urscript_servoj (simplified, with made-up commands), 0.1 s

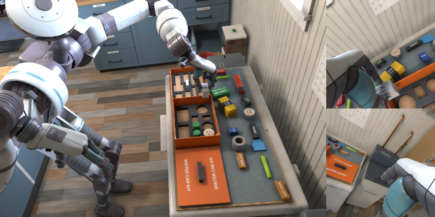R joints 16 76 63 129 91 -106 27, 426 -503 417, 0 -1 -100, 100 0 0, 119, tips 21 -14 152, 30 130 154, 6 130 155. L joints 120 51 -95 120 56 -82 87, 700 155 157, -4 -5 -100, -97 -23 5, 13, tips 22 -35 153, 23 -80 154, 9 -56 79. Torso joints 438. Base. Camera 801 -865 1018, -22 69 -69, 97 19 -13
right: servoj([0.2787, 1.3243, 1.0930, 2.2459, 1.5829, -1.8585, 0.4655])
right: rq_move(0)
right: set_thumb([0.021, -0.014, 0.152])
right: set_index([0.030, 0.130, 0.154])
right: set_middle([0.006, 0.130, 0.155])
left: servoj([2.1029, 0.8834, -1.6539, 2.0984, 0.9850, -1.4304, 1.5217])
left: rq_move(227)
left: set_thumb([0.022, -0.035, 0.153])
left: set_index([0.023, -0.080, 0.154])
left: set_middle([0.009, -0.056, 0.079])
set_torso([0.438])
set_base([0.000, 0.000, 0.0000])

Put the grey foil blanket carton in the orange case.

right: servoj([0.2803, 1.3240, 1.0949, 2.2458, 1.5843, -1.8591, 0.4660])
left: servoj([2.0920, 0.7967, -1.6480, 2.1149, 0.9976, -1.4783, 1.6133])
left: rq_move(255)
left: set_thumb([0.022, -0.042, 0.151])
left: set_index([0.024, -0.072, 0.152])
set_base([0.000, 0.000, -0.0002])
